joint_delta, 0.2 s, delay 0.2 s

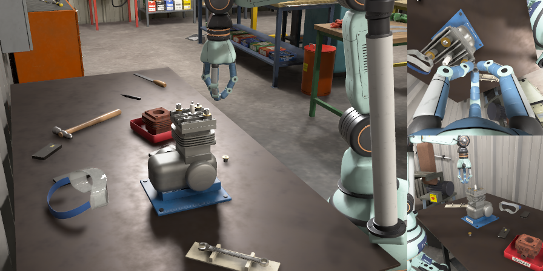R joints -22 -6 96 -4 81 -135, 348 127 303, -1 0 -100, -92 39 1, 8, tips 0 -12 147, 11 6 146, -11 6 146. Torso joints 207. Base. Camera -22 1242 711, 32 -86 -41, -94 -34 0

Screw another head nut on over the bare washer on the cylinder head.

R575584395510514205492t500505497i493496496m506496497 B500500500
